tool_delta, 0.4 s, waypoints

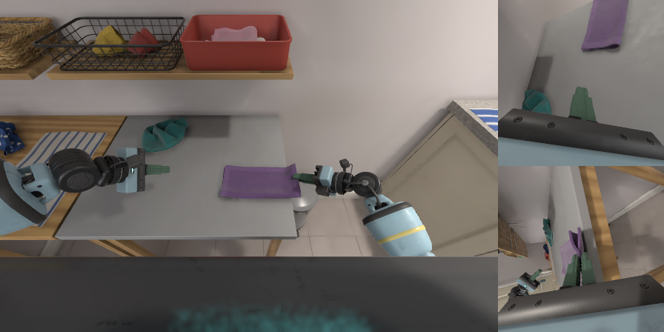R 169 552 380, -77 45 45, 50 86 0, 5. L -254 462 347, 51 68 52, 0 61 -79, 0. Base. Head 0 52. Camera 581, 0 79 62, 100 0 0

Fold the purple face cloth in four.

R512503476495499497499 B500500500 E500500
